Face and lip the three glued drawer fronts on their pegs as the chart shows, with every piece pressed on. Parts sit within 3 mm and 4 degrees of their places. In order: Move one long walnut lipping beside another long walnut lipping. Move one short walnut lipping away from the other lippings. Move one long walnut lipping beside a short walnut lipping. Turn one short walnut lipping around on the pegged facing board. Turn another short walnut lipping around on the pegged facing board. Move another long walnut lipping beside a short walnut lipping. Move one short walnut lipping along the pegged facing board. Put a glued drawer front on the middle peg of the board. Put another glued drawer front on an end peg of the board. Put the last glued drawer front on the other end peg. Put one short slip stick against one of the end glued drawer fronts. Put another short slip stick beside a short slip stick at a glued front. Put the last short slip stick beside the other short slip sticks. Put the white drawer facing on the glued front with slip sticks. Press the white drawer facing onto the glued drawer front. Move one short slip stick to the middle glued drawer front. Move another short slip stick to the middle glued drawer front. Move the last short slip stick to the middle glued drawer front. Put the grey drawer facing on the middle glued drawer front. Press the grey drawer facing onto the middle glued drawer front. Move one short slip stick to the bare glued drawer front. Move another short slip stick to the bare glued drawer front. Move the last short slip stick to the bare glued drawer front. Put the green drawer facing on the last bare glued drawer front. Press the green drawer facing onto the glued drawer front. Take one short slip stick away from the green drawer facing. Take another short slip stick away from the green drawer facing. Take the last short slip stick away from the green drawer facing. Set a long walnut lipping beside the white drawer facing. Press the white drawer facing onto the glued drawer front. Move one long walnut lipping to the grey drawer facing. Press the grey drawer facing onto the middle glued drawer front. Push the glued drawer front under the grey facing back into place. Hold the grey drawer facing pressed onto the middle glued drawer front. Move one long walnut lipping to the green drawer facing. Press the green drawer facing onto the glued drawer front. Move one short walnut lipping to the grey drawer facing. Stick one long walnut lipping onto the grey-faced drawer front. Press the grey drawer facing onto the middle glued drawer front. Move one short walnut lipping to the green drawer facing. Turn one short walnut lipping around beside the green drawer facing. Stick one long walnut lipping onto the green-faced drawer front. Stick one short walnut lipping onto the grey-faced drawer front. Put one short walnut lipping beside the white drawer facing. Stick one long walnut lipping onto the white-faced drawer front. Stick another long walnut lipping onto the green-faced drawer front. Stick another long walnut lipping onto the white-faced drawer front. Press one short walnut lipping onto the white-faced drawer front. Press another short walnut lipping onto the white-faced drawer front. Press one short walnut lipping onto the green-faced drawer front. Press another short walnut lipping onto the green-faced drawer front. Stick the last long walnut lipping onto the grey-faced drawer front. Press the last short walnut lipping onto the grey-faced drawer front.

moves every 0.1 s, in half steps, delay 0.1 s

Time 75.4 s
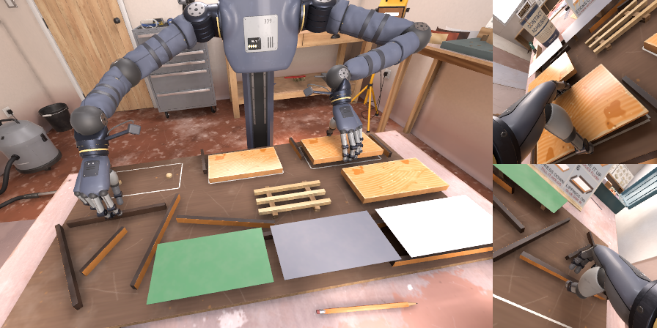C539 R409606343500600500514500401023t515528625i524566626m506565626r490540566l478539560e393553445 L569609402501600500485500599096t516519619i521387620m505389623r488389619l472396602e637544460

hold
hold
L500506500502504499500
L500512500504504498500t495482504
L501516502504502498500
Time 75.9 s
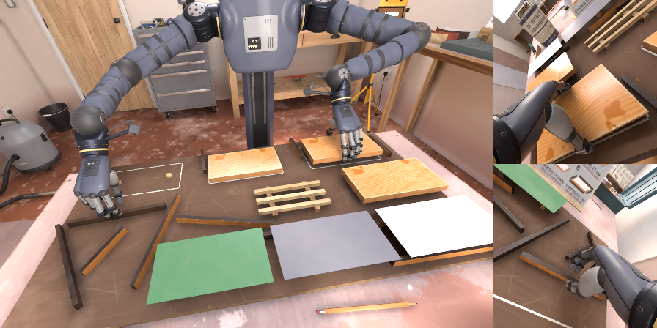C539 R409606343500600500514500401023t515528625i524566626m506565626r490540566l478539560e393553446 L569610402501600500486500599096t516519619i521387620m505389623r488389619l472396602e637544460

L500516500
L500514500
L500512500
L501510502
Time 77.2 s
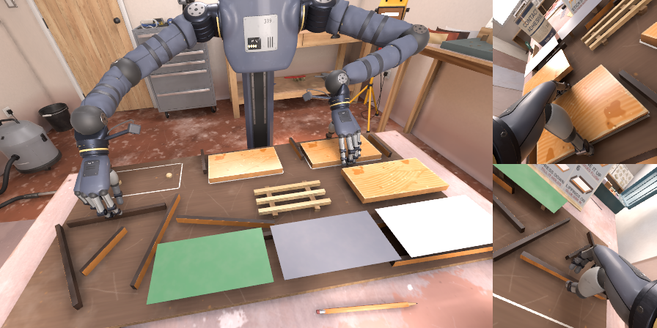C539 R409606343500600500514500401023t515528625i524566626m506565626r490540566l478539560e393553445 L569613402502600500487500599096t516522618i521383619m504387622r487388619l472395602e636546460

L505464496t499505496i500496496m500492494r500493495l500491493
L516460470500500500500t500507495i500491491m500491494r500492495l499486489
L530466443t497505497i500493494r500492494
L542478422t500502498i500497496e500474491
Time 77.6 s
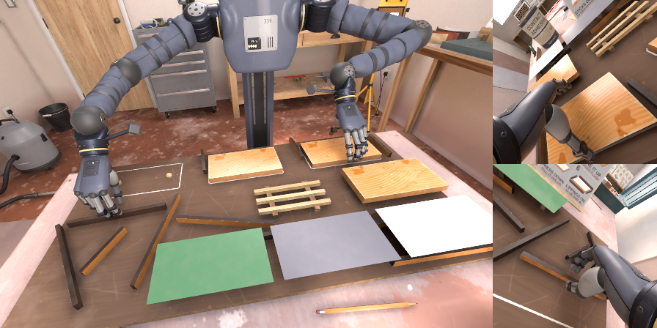C539 R409605343500600500514500401023t515528625i524566626m506565626r490540566l478539560e393553446 L571606397502600501487499599096t515529614i521379615m504379616r487380614l472386595e637543460

L547488410l499497497e498478487
L550494407498500501500e495486485
L549496409e490490480
L547498410496498502500
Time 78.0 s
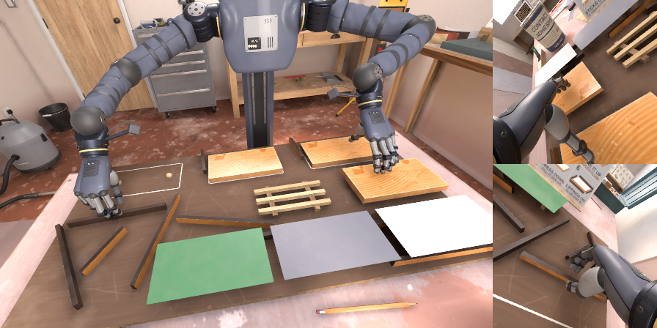C539 R409606343500600500514500401023t515528625i524566626m506565626r490540566l478539560e393553446 L582603378501600501487499599096t515529613i521378613m504377615r487377611l472382591e637539457

L546506415
L533520440
L519530466
L509524487
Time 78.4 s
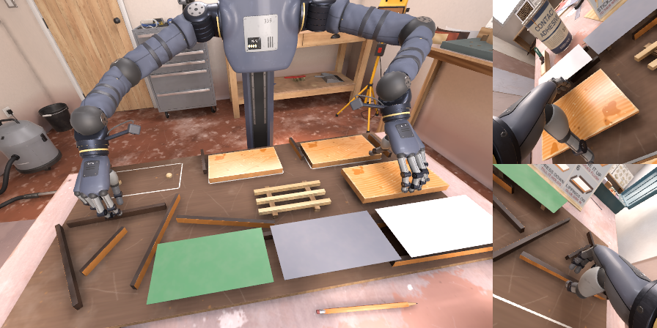C539 R409606343500600500514500401023t515528625i524566626m506565626r490540566l478539560e393553446 L590605363500600501486499599096t515529613i521378613m504377615r487377611l472382591e633540452

L503510496
L500504500
hold
hold
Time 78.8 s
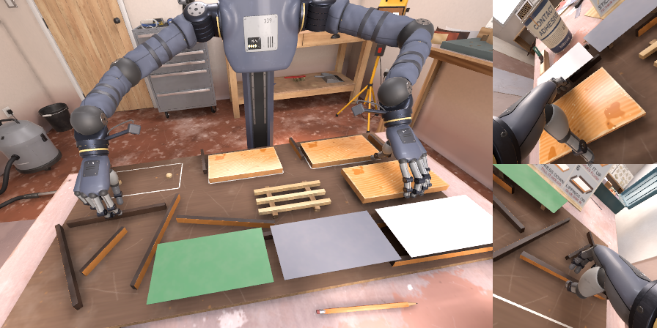C539 R409606343500600500514500401023t515528625i524566626m506565626r490540566l478539560e393553446 L591607361500600500486500599096t515529613i521378613m504377615r487377611l472382591e632541451

L500502500
L500504500t500497502i500502502m500504503r500503503l500505504
L500516500501498502500t500491506i500509508m500512509r500511508l500512510
L502526499t500489506i500510507m500512508r500511508l500512509
L502520499t500491505i500513508m500513507r500513508l500510507
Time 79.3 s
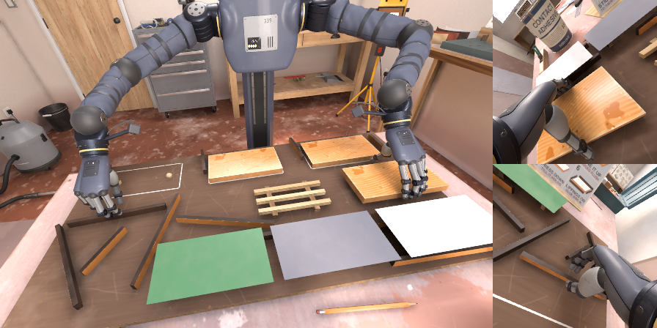C539 R409606343500600500514500401023t515528625i524566626m506565626r490540566l478539560e393553445 L591609361500600500485500599096t515524616i521382617m504384620r487383616l472391599e632542451

Lt500498502i500508504m500509503r500513504
Lt500495502i500507503m500503500r500502501l500500501
Lt500483506i500512504m500504500r501502501
Lt500472508i499515504m500505500r501500500
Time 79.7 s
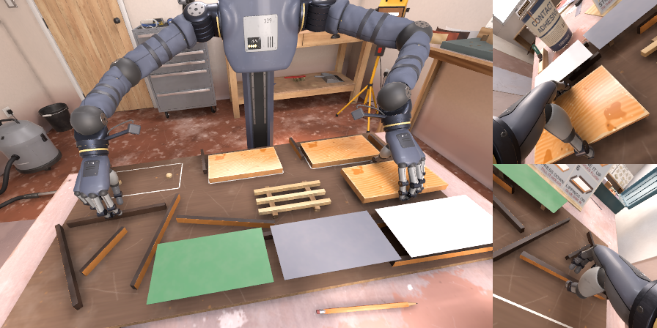C539 R409606343500600500514500401023t515528625i524566626m506565626r490540566l478539560e393553446 L591610361500600500485500599096t516523618i521387621m504390623r487390620l472397603e631542451

Lm500507501r501504501
Lt500470506i499521507m500513503r500505501l500502501
L499508498m500514503
Li500522507r500504501
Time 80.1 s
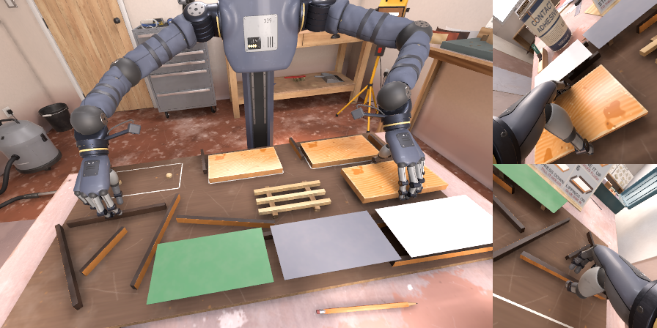C539 R409605343500600500514500401023t515528625i524566626m506565626r490540566l478539560e393553445 L591610361500600500485500599096t516520619i521387620m504389623r487389619l472398604e632542451

Ll499499499
hold
Lt498472505i500525507
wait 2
R507498519 L499498498
R515494544500498500500 L499486498t497472505m501515503
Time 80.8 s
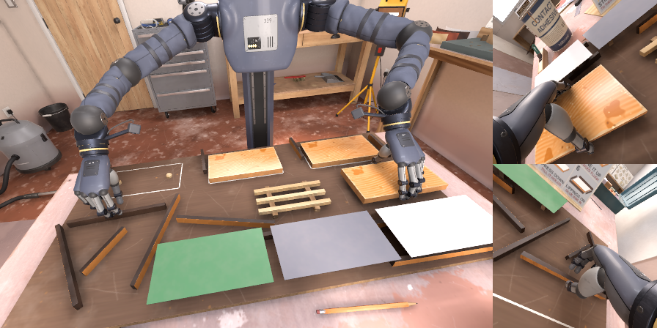C539 R409605344500600500514500401023t515528625i524566626m506565626r490540566l478539560e393553445 L591610361500600500485500599096t516519620i521386620m504388623r487388619l472400605e632542451

R520488568 L499468498
R526486585500498500500 L500452500t495474505i500525508r501506502e508474503
R529488595 L501444502e508470503
R529494597502498499500 L501448502e505476502
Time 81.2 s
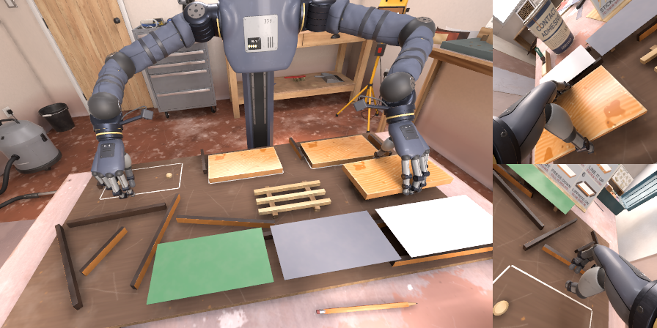C539 R414602359499600499515499401023t515528625i524566626m506565626r490540566l478539560e384550457 L591602361500600500485500599096t516519620i521385620m504388624r487388619l472400605e632540451

R529498597 L500470500e503486501
R529502597502496499500 L498492501e502490499
R529506595 Le503494501
R528510589 L500498500
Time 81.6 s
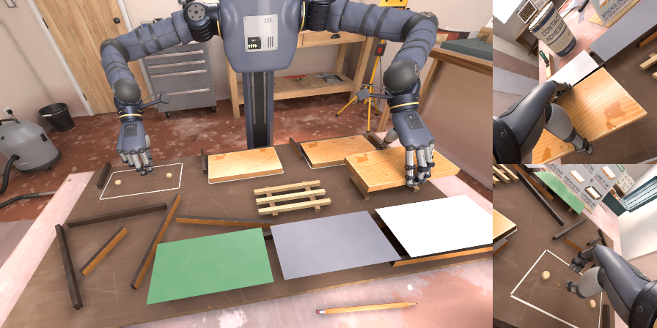C539 R420601380499600499518499402023t515528625i524566626m506565626r490540566l478539560e376542471 L591597361500600500485500599096t515520620i522386621m504389624r488388619l473400605e633536451

R522510574502498499500
R516508555
R510506529
hold
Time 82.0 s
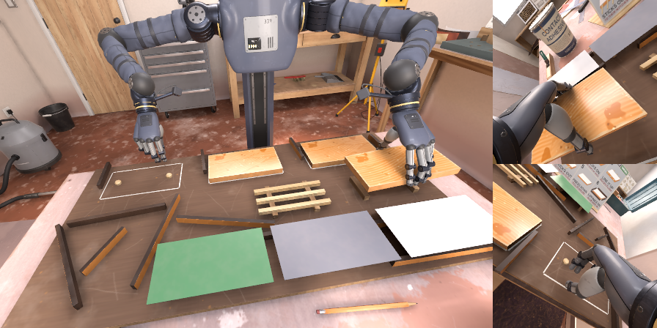C539 R425603395500600499518500402023t515528625i524566626m506565626r490540566l478539560e373534480 L591597361500600500485500599096t515520620i522386621m504389624r488388619l473400605e633536451

hold
hold
B499500499
Lt498473505i498524507m502514502r500506502 B495500490
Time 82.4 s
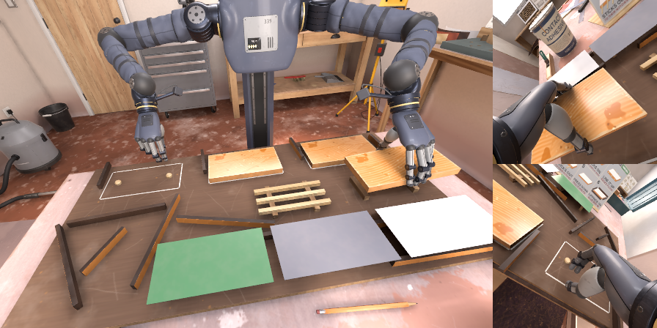C539 R425603395500600500518500402023t515528625i524566626m506565626r490540566l478539560e373534481 L591597361500600500485500599096t515520620i522386621m504389624r488388619l473400605e633536451

B487500473
R495502504 L495498503 B478501458
L493494504 B472501451
R497500508 L495494504t499474505r500507502 B470501450
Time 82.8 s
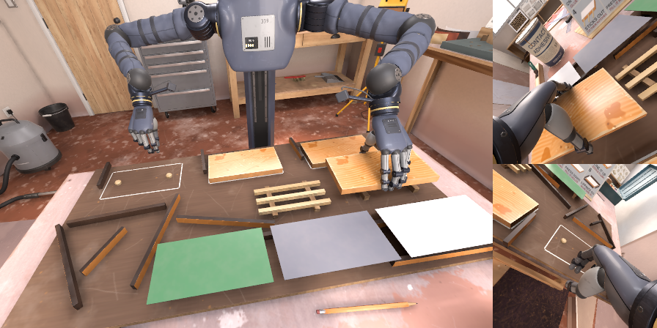C539 R412603412500600500507500400023t515528625i524566626m506565626r490540566l478539560e371534498 L573597360499600501497499600096t515519620i521386621m504389624r487388619l472400605e627537446

B472501452
B478500461
B486500478
L504502498 B496500490
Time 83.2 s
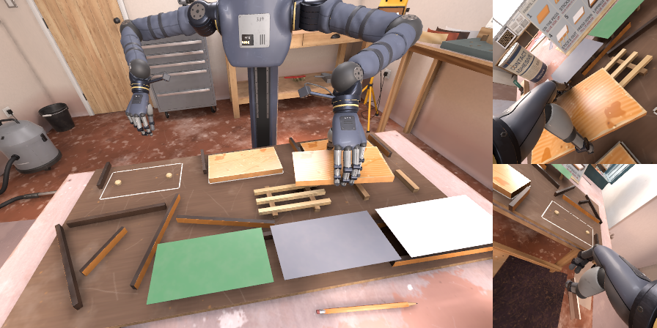C539 R399603438500600500494500400023t515528625i524566626m506565626r490540566l478539560e370534532 L552597364500600500510500599096t516519620i521386621m504389624r487388619l472400605e616537440

R502504495 B507500487
R502504495 Lt496474504m501514501r501508502 B517499471
R496504497 L496504495 B526498450
L490502498 B533497436
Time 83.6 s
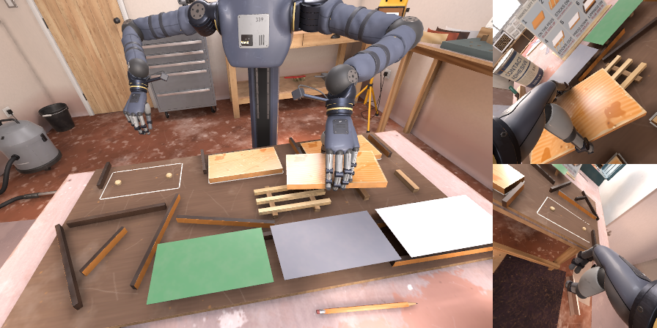C539 R395603439499600500489500401023t515528625i524566626m506565626r490540566l478539560e370534535 L544597358499600500515500599096t516519620i521386621m504389624r487388619l472400605e612536435

B538497430
R498504501 L497500499 B540497429
Lt495476504i500526507 B538497432
B533497439
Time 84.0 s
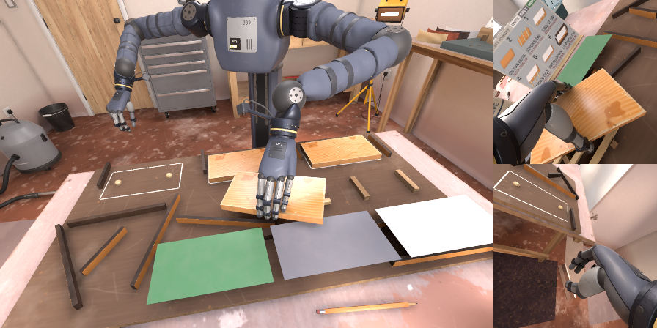C539 R371603450500600500467500406023t515528625i524566626m506565626r490540566l478539560e369534550 L498597337500600501536499593096t516518620i521386620m504388624r487388619l472400605e579537395

B527498451
R502500504 B518499466
L505498502 B508499483
R506498499 L508498503
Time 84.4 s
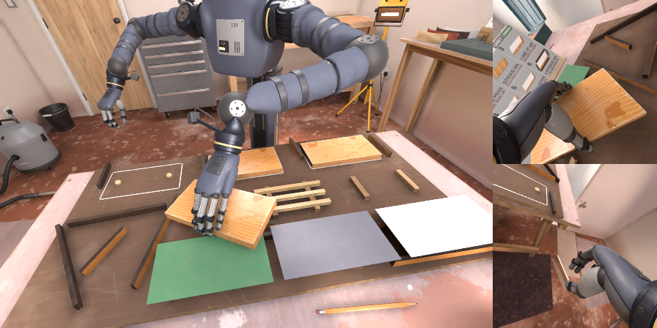C539 R360604456500600500458500409023t515528625i524566626m506565626r490540566l478539560e369534556 L475597332500600501546499589096t516519620i522386621m505388624r488388619l472400604e564537381

hold
Lt495476504
L500500500
hold
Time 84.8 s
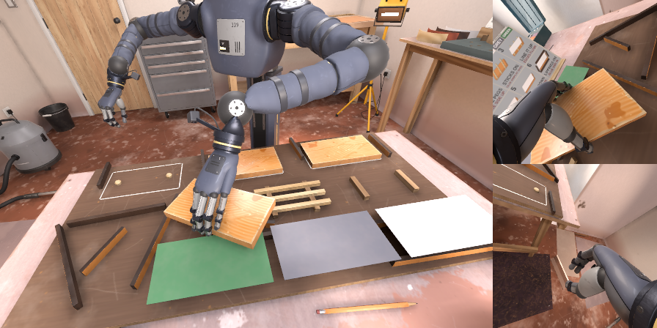C539 R361603457500600500457500410023t515528625i524566626m506565626r490540566l478539560e369534557 L476597332500600500546500589096t515519620i522386621m505388624r488388619l472400604e563537380

hold
hold
L478498515500494500500
L453498532500488500500
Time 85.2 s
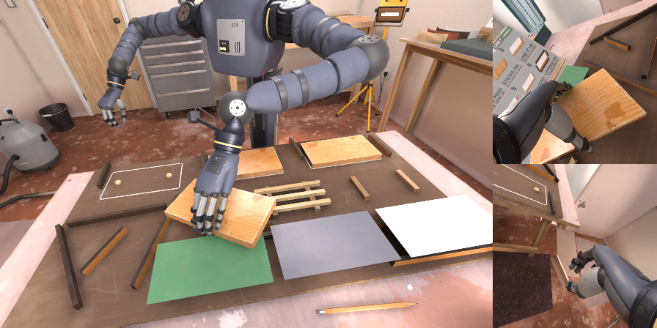C539 R361603457500600500458500409023t515528625i524566626m506565626r490540566l478539560e369534557 L476597333500600501545500589096t515519620i522386621m505388624r488388619l472399604e563536381

L428498548500482500500
L417496558499478498500t496477504i499525507r500510503l499500500
L409498564499478498500e406504486
L408502563500476500500e398506492
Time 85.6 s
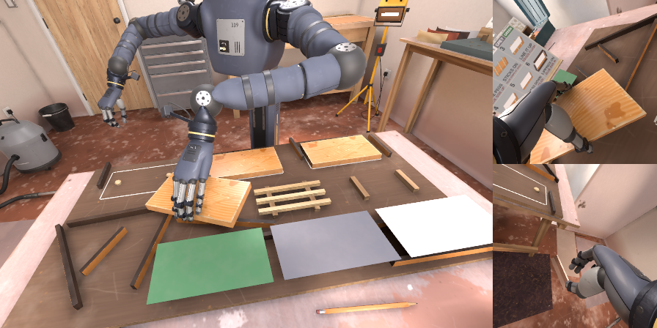C539 R361603457500600500457500409023t515528625i524566626m506565626r490540566l478539560e369534556 L460596343500600501532500595096t515519620i522386621m505388624r487388619l472400605e551539378

L408506563498476501500e391512500
L409512564499476498500e386514509
L411514563499476498500e386514518
L410514562500478500500e386514527
